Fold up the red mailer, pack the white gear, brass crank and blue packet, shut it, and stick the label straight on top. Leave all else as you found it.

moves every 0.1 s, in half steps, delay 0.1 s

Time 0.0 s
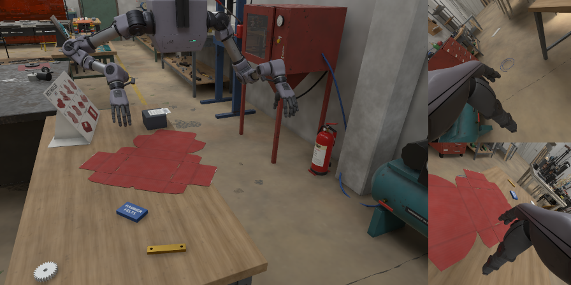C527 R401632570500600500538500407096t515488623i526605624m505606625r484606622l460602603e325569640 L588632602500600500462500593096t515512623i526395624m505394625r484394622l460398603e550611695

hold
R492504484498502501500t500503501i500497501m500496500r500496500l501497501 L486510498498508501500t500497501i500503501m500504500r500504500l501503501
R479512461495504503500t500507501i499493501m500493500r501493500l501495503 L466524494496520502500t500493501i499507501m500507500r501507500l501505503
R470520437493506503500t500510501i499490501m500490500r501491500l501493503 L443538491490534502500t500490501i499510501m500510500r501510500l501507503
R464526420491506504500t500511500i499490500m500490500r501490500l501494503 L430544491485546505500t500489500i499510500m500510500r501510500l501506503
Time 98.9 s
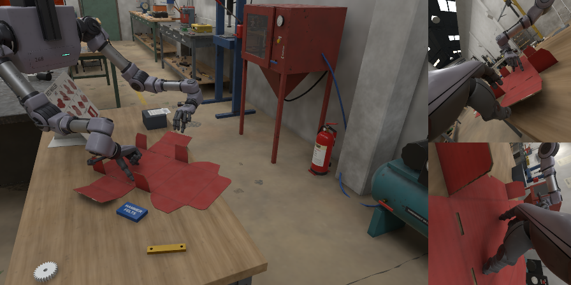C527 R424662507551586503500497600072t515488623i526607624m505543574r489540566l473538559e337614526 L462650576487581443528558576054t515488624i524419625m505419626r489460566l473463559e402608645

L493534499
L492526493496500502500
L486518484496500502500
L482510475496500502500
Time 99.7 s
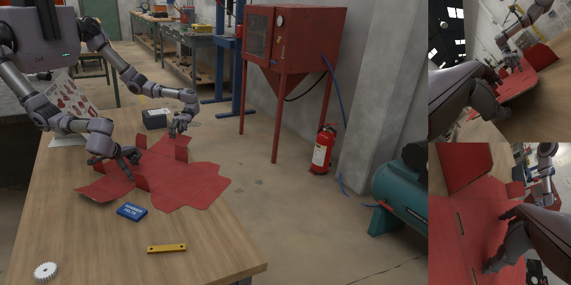C527 R424662507551586503500497600072t515488623i526607624m505543574r489540566l473538559e337614526 L456656568485577438526563573054t515488624i524419625m505419626r489460566l473463559e400611639

Ri500501499
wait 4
Lt500498500i500501500m500501499
Ri500501499 L496500506t500495500i500504500m500505499
Ri500501499 Lt500494500i500505500m500505500
Ri500501499 L496500506i500505500m500505500
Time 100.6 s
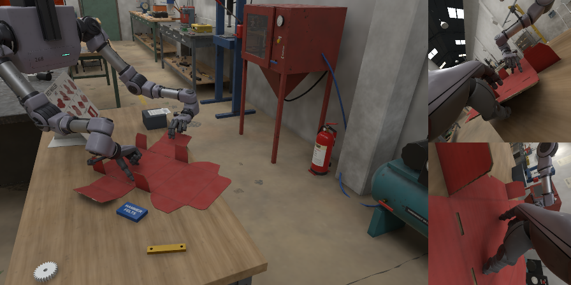C527 R424662507551586503500497600072t515488623i526607624m505543574r489540566l473538559e337614526 L456655568485577438526563573048t515485624i523421625m505422625r489460566l473463559e400611639

Ri500501499 L496498506t500496500i500505500m500505500
Ri500501499 Lt500496500i500505500m500505500
Ri500501499 L496500506i500505500m500505500
Ri500501499 L496500506t500496500i500505500m500505500
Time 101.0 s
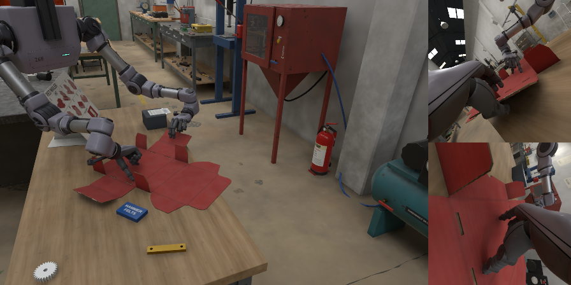C527 R424662507551586503500497600072t515488623i526607624m505543574r489540566l473538559e337614526 L456655569485577438526563573037t515480624i523428625m505428625r489460566l473463559e400611640

Ri500501499 L496498506t500496500i500505500m500505500
Lt500496500i500505500m500505500
L498498505t500496500i500505500m500505500
Lt500496500i500505500m500505500
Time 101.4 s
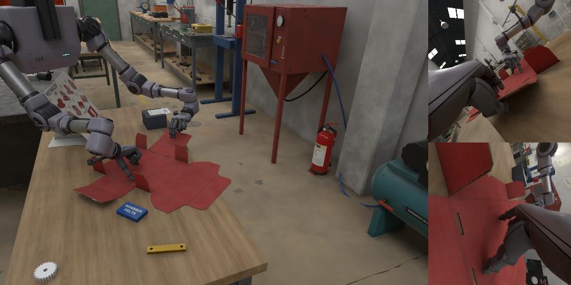C527 R424662507551586503500497600072t515488623i526607624m505543574r489540566l473538559e337614526 L456654569485577438526563573027t515476624i522434625m505434625r489460566l473463559e400611640

L496498506t500496500i499505500m500505500
L496500506t500495500i499505500m500505500
L496500506t500495500i499506500m500505500
L496500506t500495500i499506500m500505500
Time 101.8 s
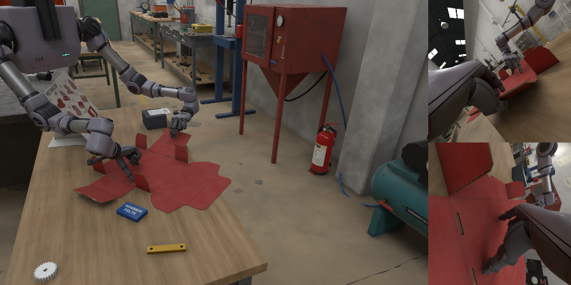C527 R424662507551586503500497600072t515488623i526607624m505543574r489540566l473538559e337614526 L456654570485577438526563573015t515471624i522440626m505441625r489460566l473463559e399611641

L496498506t500495500i499506500m500505500
Lt500495500i499506500m500505500
Ri500501499 L498500505t500495500m500505500
L495498504t500499500m500501500
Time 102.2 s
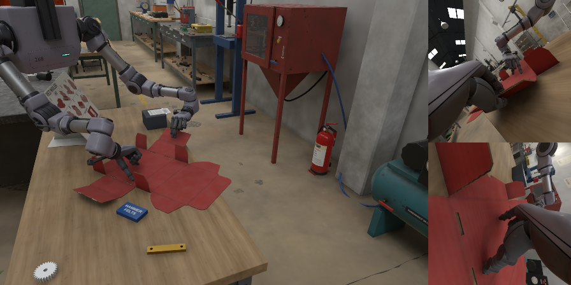C527 R424662507551586503500497600072t515488623i526607624m505543574r489540566l473538559e337614526 L456653570485577438526563573004t515465625i521447626m505447626r489460566l473463559e399611642

L493490499506500499500t501489496i499506497m500505497r500499499l500500499
L489480492513500494500t502479492i499511495m500510494r500500497l500500497
L485464483521500488500t504473487i499514493m500513492
L482454475526500485500t504474489r500500497l500500497
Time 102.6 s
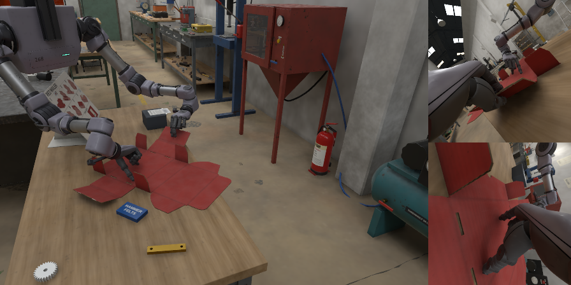C527 R424662507551586503500497600072t515488623i526607624m505543574r489540566l473538559e337614526 L455651569487581443528558576000t514463624i521450625m505448625r489460564l473463557e396613643

Ri500501499 L478450468530500484500t504474489i499514494m500513493r500500497l500500498
L474452464530500484500r500500497l500500498
Ri500501499 L472458460528500485500r500500497l500500498
L473462457524500486500
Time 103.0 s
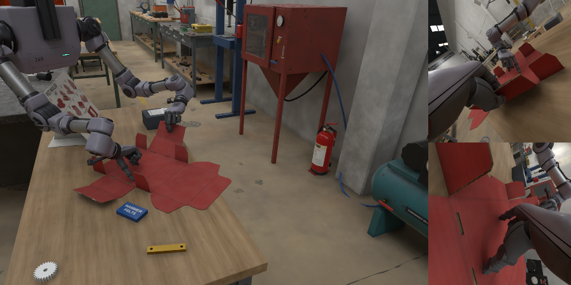C527 R424662507551586503500497600072t515488623i526607624m505543574r489540566l473538559e337614526 L451641562498592461534538586000t514461624i521450625m505448625r489460560l473463555e391617634

L472466454523500487500m500514492r500499497l500499498
L469468453522498490500
L470474455518498491500
L474482459514500493500t505476489m500515491r500499499l500499499
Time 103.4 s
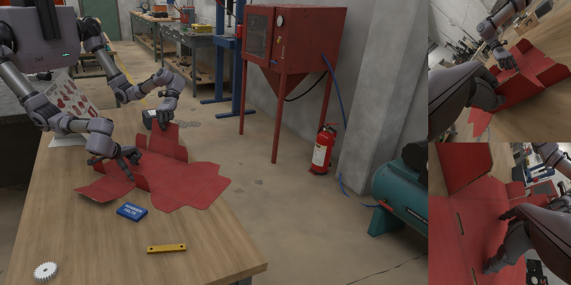C527 R424662507551586504500496600072t515488623i526607624m505543574r489540566l473538559e337613525 L445635552506597476536521591000t514461624i521450625m505447626r488459557l473462552e385619616

L475488461510502493500
L476492463509500496500
L477494465507500497500r500499499l500499499
L478496466505500497500
